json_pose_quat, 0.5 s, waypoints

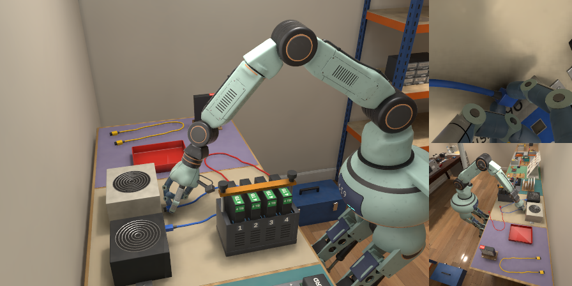R 627 -22 20, 43 11 -90, 87 23 44, 22, tips 0 28 101, 15 8 145, -12 3 142. Base. Camera 688 898 757, -18 -85 -49, -98 22 -2
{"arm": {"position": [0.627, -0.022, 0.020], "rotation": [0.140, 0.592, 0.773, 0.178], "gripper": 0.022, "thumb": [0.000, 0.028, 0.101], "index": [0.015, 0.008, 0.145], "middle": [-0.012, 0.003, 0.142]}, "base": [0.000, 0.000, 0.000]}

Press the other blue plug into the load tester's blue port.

{"arm": {"position": [0.625, -0.015, 0.049], "rotation": [0.148, 0.701, 0.683, 0.141], "gripper": 0.007, "thumb": [0.000, 0.027, 0.101], "index": [0.009, 0.007, 0.143], "middle": [-0.005, 0.004, 0.139]}}
